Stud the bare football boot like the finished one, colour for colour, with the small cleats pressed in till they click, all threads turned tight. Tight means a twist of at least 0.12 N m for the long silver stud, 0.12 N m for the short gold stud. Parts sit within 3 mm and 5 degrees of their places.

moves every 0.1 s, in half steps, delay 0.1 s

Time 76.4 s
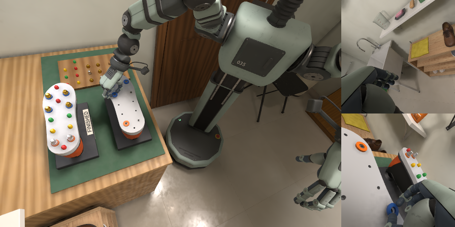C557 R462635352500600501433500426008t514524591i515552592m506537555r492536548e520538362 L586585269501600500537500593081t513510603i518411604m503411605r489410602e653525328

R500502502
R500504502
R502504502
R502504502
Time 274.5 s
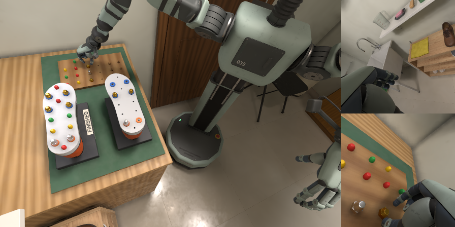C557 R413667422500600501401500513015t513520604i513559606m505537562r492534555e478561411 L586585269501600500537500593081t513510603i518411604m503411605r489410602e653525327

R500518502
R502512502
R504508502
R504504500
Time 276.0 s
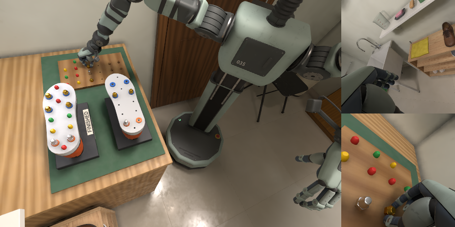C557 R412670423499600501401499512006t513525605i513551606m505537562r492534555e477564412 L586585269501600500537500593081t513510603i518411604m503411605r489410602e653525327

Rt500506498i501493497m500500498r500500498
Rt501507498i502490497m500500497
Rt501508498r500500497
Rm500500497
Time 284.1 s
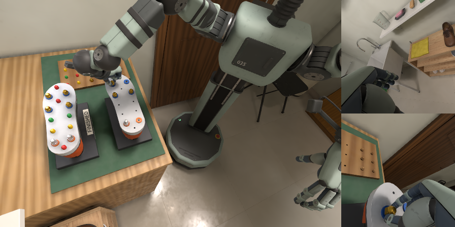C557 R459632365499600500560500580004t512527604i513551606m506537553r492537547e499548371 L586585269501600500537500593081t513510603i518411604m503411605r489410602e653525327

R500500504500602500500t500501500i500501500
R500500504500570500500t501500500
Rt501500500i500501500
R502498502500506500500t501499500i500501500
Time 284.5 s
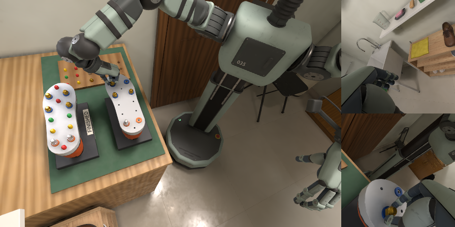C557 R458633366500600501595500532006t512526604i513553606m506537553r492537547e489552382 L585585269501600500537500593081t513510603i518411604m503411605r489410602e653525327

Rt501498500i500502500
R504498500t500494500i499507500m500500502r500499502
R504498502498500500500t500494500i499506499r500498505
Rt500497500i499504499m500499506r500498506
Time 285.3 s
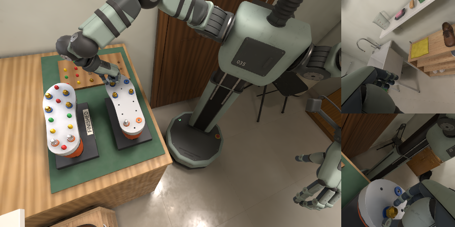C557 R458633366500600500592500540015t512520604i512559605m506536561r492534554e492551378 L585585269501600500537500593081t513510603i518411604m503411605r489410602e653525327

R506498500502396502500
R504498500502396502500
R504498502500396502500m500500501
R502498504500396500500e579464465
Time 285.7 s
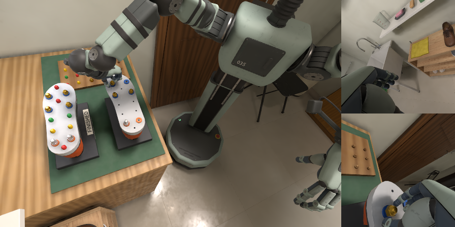C557 R459633365499600501536499593014t512520604i512559605m506537562r492534555e508544365 L586585269501600500537500593081t513510603i518411604m503411605r489410602e653525328

R502496504500394500500
R502496502500396502500
R502498502500396502500
R502500502500394500500
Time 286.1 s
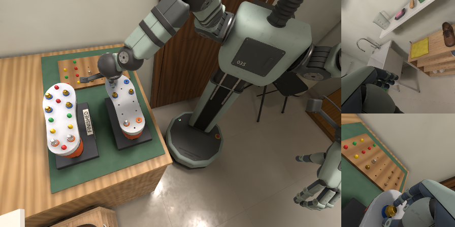C557 R459632365499600501458499591014t512520604i512559605m506537562r492534555e524536362 L586585269501600500537500593081t513510603i518411604m503411605r489410602e653525328

R500498502500394500500
R500498502500394502500
R500500502500394500500
R500498502500394500500
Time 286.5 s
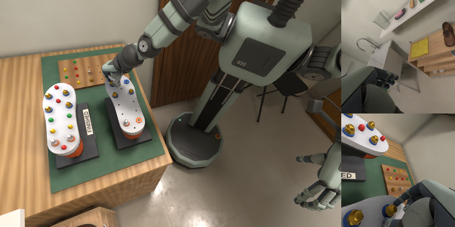C557 R459632365500600501405499532014t512520604i512559605m506537562r492534555e528529368 L586585269501600500537500593081t513510603i518411604m503411605r489410602e653525328

R498500502498396500500e456478556
R498500502498398500500e453498536
R498498502500398500500e444514523
R498498502500398502500e427518540
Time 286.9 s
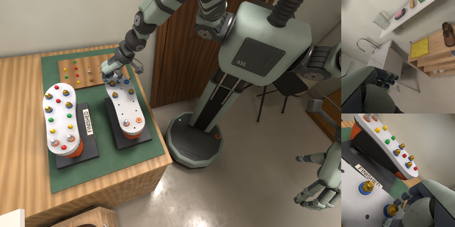C557 R459632366500600501410500456014t512520604i512559605m506537562r492534555e518527377 L586585269501600500537500593081t513510603i518411604m503411605r489410602e653525327

R500498502500396500500
R500498502498394500500
R500498502498392500500
R500498502500392502500
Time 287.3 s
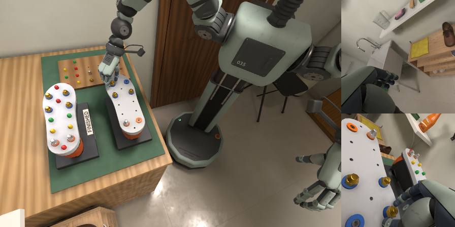C557 R459632366500600500468500405014t512520604i512559605m506537562r492534555e501532391 L586585269501600500537500593081t513510603i518411604m503411605r489410602e653525327

R502500502500394502500
R504500500500394500500
R504498500500394500500
R504498502500396500500e455558520
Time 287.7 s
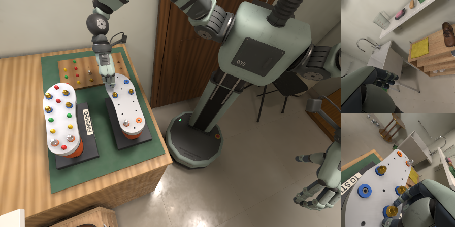C557 R459633366500600500548501412014t512520604i512559605m506537562r492534555e489544395 L586585269501600500537500593081t513510603i518411604m503411605r489410602e653525327

R502498504502396502500e460556523
R502496502502396502500
R504496502502396502500e475552492
R504498502502396500500t500501500
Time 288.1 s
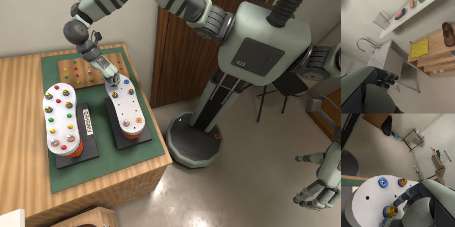C557 R459633366499600500596501473014t512520604i512559605m506537562r492534555e482555397 L586585269501600500537500593081t513510603i518411604m503411605r489410602e653525328

R506498501502396500500t500505500i500496500e498530458
R504498502500402502500
R506498501500440500500i500496500
R506498501502480500500t500504500i500496500
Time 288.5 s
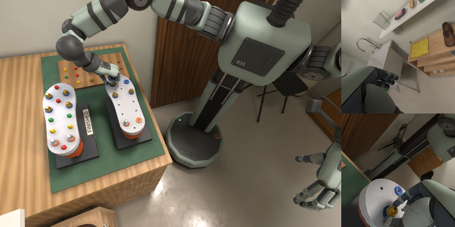C557 R459633365499600500589501546009t512524604i512556605m506537562r492534555e483560388 L586585269501600500537500593081t513510603i518411604m503411605r489410602e653525327

Rt500504500i500496500
Ri500496500
Rt501500500i500499500
R504498502500508500500t502504499i501496499
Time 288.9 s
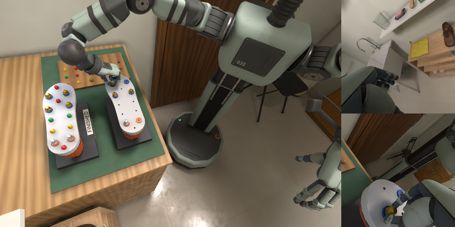C557 R459633365499600501587500549006t512526605i513553606m506537562r492534555e483560388 L586585269501600500537500593081t513510603i518411604m503411605r489410602e653525328

R504498504500546500500t502509497i502492497m500500497r500500498
R502500504498586500500t502512496i502489496
R502498504498602500500r500500497
R504498504500604500500m500500497
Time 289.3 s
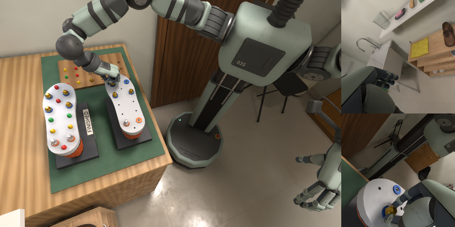C557 R459633365499600500600501507004t512528604i514552605m506537560r492534553e482556396 L586585269501600500537500593081t513510603i518411604m503411605r489410602e653525328

R506498503500606500500r500500498
R506496501500606500500m500500497r500500498e528438526
R504496502498606500500i501490497m500500497r500500498
R504496504498604500500
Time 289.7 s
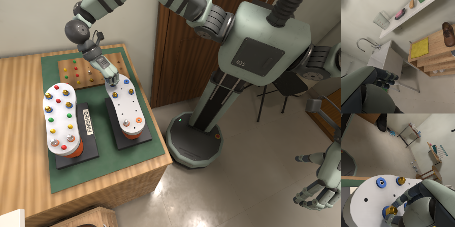C557 R459633365500600501574501432004t511527604i513551605m506537557r492534551e488543402 L585585269501600500537500593081t513510603i518411604m503411605r489410602e653525328

R504496502500606500500m500500498r500500498
R504498502500606500500t504511497m500500498r500501498
R504498502500606500500e549450482
R504496502500606500500
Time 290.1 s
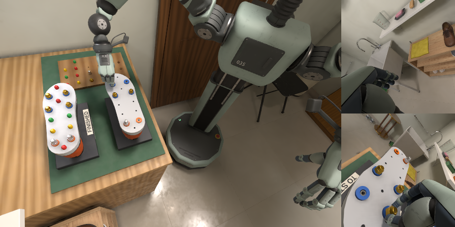C557 R458633366500600500502500400004t512528604i513552605m506537554r492534549e498531402 L586585269501600500537500593081t513510603i518411604m503411605r489410602e653525327

R506498501502606500500m500501499r500501499e562464431
R506498501502606500500
R506498500502600502500e578486401
R506498500500594502500
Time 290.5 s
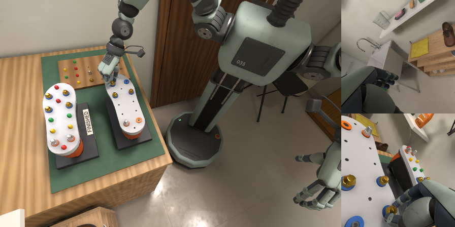C557 R458632366500600501429501429004t513528604i513552605m506538553r492535548e512525386 L586585269501600500537500593081t513510603i518411604m503411605r489410602e653525327

R506500500500596500500e566502426
R506500500500600500500e557508439
R504498500500602500500
R504498500502604500500
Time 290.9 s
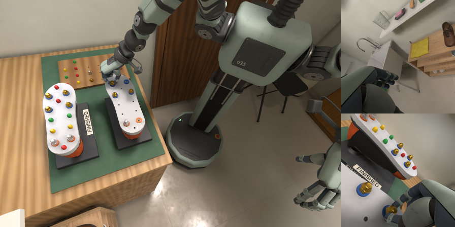C557 R459632366500600500400500495004t513529604i513552605m506538553r492535548e526527371 L586585269501600500537500593081t513510603i518411604m503411605r489410602e653525327

R504498498502606502500t501509497r500501499
R504500500500608502500
R504500500500608500500
R502498500500606500500
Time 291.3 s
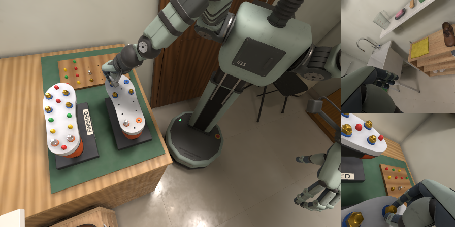C557 R459632365499600501428499569004t513528604i513552605m506538553r492536547e526534362 L586585269501600500537500593081t513510603i518411604m503411605r489410602e653525328

R502498502500606500500
R504500502498606498500
R502500502498606498500
R502498502500606498500
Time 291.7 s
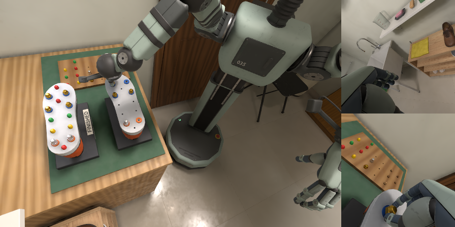C557 R459633365499600500511500599004t513528604i513552605m506538553r492536547e511542364 L586585269501600500537500593081t513510603i518411604m503411605r489410602e653525328

R502498502500604498500
R502498504500606500500t500509497
R502498504500606500500t500504499i501495499
R502498504498604498500t501500500i500501500
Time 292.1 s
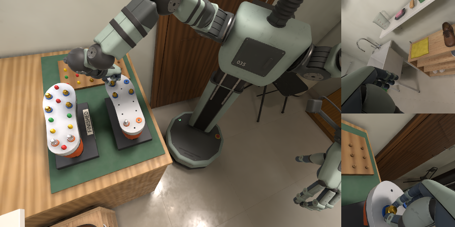C557 R458633365499600501573500568004t513528604i513552605m506538553r492536547e495550374 L586585269501600500537500593081t513510603i518411604m503411605r489410602e653525328

R502498504498576498500t501500500
R504498504500534500500t501500500i500501500
Rt501499500i500501500
Rt501499500i500502500
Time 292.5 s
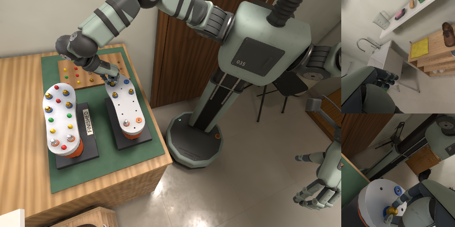C557 R458633366499600500596500529007t512526604i513554605m506538553r492536547e489552383 L585585269501600500537500593081t513510603i518411604m503411605r489410602e653525328

R504498500t501496500i500504500
Rt501496499
hold
R502498502500488500500t500498500m500499504r500499504
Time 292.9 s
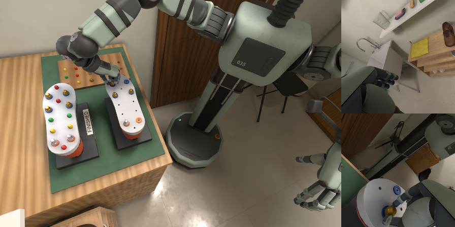C557 R458633366499600501596500529013t514522604i513557605m506538553r492536547e489552383 L586585269501600500537500593081t513510603i518411604m503411605r489410602e653525328

R502500502500450500500m500498506
R504500500500412502500t499499501i500501500m499498506r500500505
R506498500500398502500m499500505r500499505
R506496500500396502500m499501504
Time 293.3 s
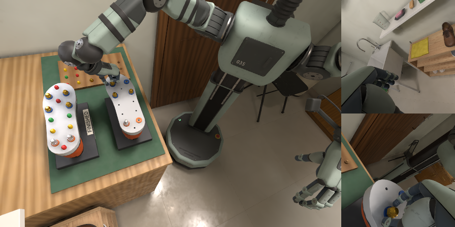C557 R458633366499600500572500569014t513520604i513558605m505536559r492536551e499549371 L585585269501600500537500593081t513510603i518411604m503411605r489410602e653525327

R504496504500394502500m500500502r500499503
R502498506500394500500m500500502r500499502e581466457
R502498504500396500500
R504498502500396502500
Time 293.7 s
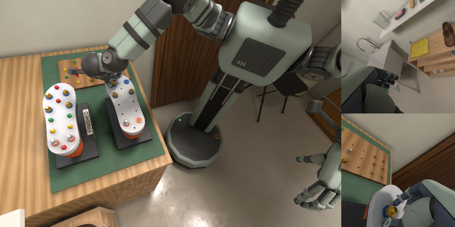C557 R459633366500600500500500600014t513520605i513559605m505536562r492534555e516540362 L586585269501600500537500593081t513510603i518411604m503411605r489410602e653525328

R502498500500394502500
R502498500500394502500
R500498502500396502500
R500498502500394500500
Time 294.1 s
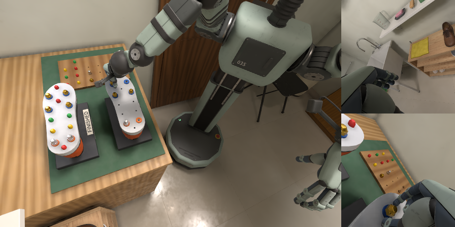C557 R459633365500600501428499569015t513520605i513559605m505536562r492534555e529533362 L586585269501600500537500593081t513510603i518411604m503411605r489410602e653525327

R500498504500394500500
R500500502500394500500
R498500502500396500500e455476558
R498500502498398500500e449492542
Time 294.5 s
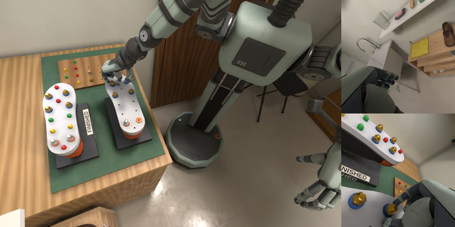C557 R459633366500600501401500486015t513520605i513559605m505536562r492534555e524526373 L586585269501600500537500593081t513510603i518411604m503411605r489410602e653525327

R498500502498398500500e442512527
R498498502500398502500e429518538
R500496500500396502500
R500496502500394500500
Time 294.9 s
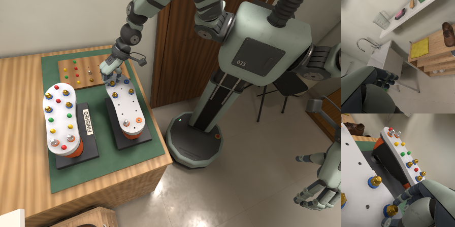C557 R459632366499600501438500421015t513520605i513559605m505536562r492534555e510529383 L586585269501600500537500593081t513510603i518411604m503411605r489410602e653525327

R500498504500392500500
R500500502498392500500
R502500500500392500500
R504498500500394502500
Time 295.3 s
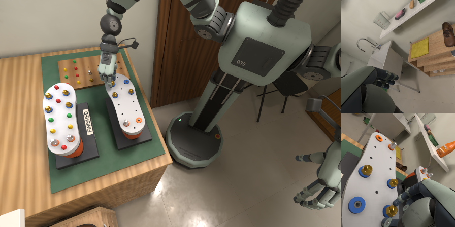C557 R458633366500600500505500400015t513520605i513559605m505536562r492534555e495537393 L586585269501600500537500593081t513510603i518411604m503411605r489410602e653525327

R504498500500394500500
R504498502500396500500e454558522
R504498504500396502500e460554523
R502498502502396502500
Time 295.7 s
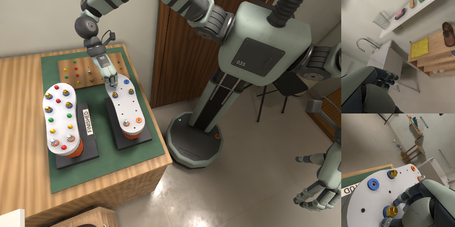C557 R459633365499600500582501443015t513520605i513559605m505536562r492534555e485549397 L586585269501600500537500593081t513510603i518411604m503411605r489410602e653525327

R502498502502396502500e472556498
R504498502502396500500t500502500i500499500
R506496501502394500500t500506500i500495500
R504498502502400502500e511518441
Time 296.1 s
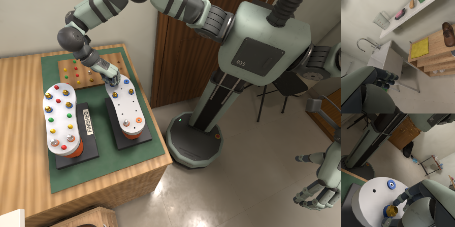C557 R459633365500600500598500521012t513522605i513558605m505536562r492534555e482559394 L585585269501600500537500593081t513510603i518411604m503411605r489410602e653525327

R506498501502436500500t500505500i500495500
Rt500505500i500495500
R504498504500498500500t500505500i500495500
Rt500500499i500494500
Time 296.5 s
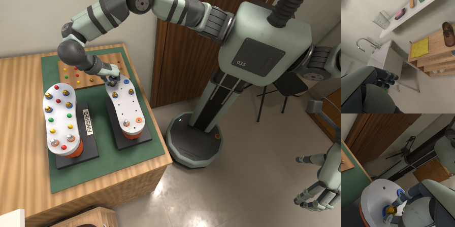C557 R459633365500600501588500547005t513527605i513553606m505536562r492534555e483560388 L586585269501600500537500593081t513510603i518411604m503411605r489410602e653525328

Rt500505498i500496498
R504498502500506500500t501509497i501492497m500500498r500500498
R504498502500540502500t502514496i502489495m500500497
R502498502498582502500t502513496i502489496r500500497
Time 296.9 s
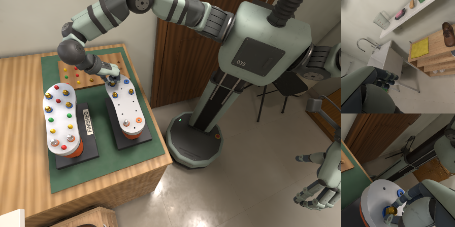C557 R459633365500600501591500542004t512527604i513552605m505537562r492534555e483559390 L586585269501600500537500593081t513510603i518411604m503411605r489410602e653525328

R502498504498602500500m500500497
R504498504498604498500t502511497m500500497r500500498
R504498502500604498500r500500498
R506496501500606500500
